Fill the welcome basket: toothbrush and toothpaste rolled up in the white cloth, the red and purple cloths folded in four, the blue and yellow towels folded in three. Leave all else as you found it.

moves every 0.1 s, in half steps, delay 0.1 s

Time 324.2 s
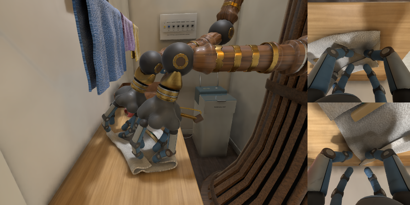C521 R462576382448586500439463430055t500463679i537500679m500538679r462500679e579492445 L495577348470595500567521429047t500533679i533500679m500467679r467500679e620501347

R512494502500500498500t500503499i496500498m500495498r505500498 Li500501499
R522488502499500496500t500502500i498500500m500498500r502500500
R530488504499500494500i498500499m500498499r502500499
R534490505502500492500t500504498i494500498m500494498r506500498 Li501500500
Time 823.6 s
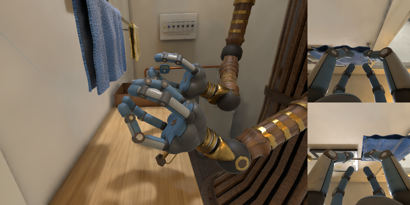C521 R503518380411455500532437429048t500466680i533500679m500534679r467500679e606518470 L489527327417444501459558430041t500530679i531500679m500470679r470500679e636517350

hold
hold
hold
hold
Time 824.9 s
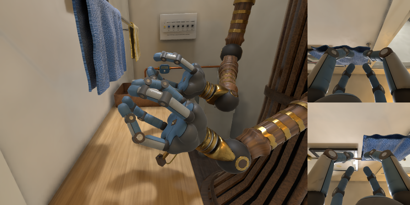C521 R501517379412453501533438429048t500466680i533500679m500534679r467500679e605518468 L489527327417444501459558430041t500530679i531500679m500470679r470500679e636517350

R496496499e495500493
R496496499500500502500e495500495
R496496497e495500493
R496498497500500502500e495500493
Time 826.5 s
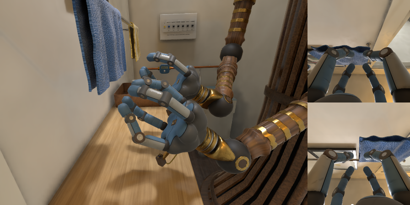C521 R497517374414448502535439429048t500466680i533500679m500534679r467500679e602517460 L489527327417444501459558430041t500530679i531500679m500470679r470500679e636517350

R501502496e500500492
R500502498e500498492
R500504498e500498490
R503504496e502500490
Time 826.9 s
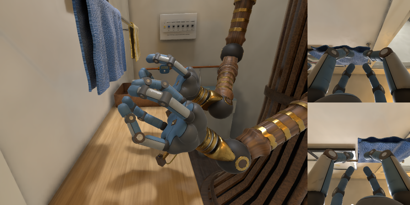C521 R496518373414448502535439429048t500466680i533500679m500534679r467500679e602517458 L489527327417444501459558430041t500530679i531500679m500470679r470500679e636517350

R503504496e502500492
R502504498e502500492
R502506498e502500492
R504506499e501500494
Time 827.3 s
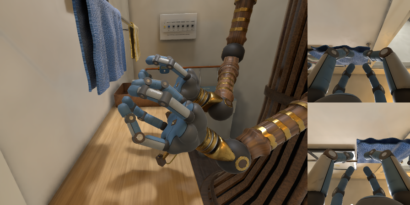C521 R496519372414448502535439429048t500466680i533500679m500534679r467500679e602517456 L489527327417444501459558430041t500530679i531500679m500470679r470500679e636517350

R504504499e501500494
R504504501e501500494
R504506499e501500496
R502504500e501500496
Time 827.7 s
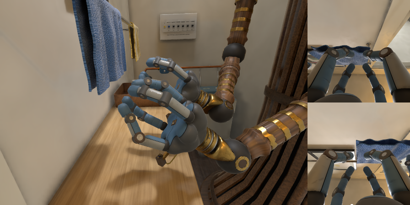C521 R496521371414449502535439429048t500466680i533500679m500534679r467500679e603517455 L489527327417444501459558430041t500530679i531500679m500470679r470500679e636517350

R504502501e501498496
R504504501e503498496
R504504501
R504502501500498500500
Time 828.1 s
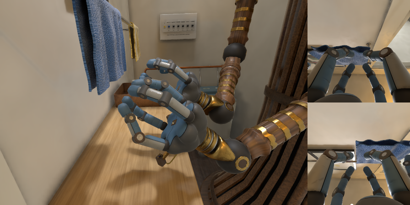C521 R497522371414448501535439429048t500466680i533500679m500534679r467500679e603517454 L489527327417444501459558430041t500530679i531500679m500470679r470500679e636517350

R502500500
R502500500500500500500
R504500503
hold
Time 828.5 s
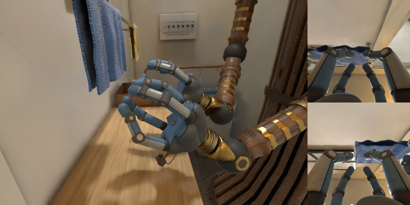C521 R497522371414449501536439429048t500466680i533500679m500534679r467500679e603517454 L489527327417444501459558430041t500530679i531500679m500470679r470500679e636517350

hold
hold
R490502490500500502500 L498496498t500501500m500499500r499500500
R478506477501500506500 L493492493500500502500t500503500i502500500m500498500r498500500
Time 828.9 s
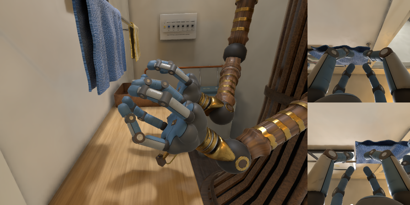C521 R496523370414448501536439429048t500466680i533500679m500534679r467500679e601517453 L489527327417444501459558430041t500530679i531500679m500470679r470500679e636517350

R467506471500500508500 L488490489501500504500
R463506470500500510500 L484490491501500504500t500503500i503500500m500497500r497500500
R464502474500500510500 L485490493499500504500m500498500
R467500481500500508500 L487488495499500506500
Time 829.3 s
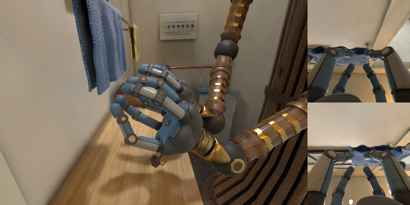C521 R487524363419441501541443429048t500466680i533500679m500534679r467500679e585511443 L485525324419441501457557430048t500534679i533500679m500467679r467500679e631518349

R473498492500500508500 L486488499500500508500
R475494501500500508500 L485490501500500508500
R475492503498500508500 L485490503500500508500
R477490503498500508500 L485490503500500508500
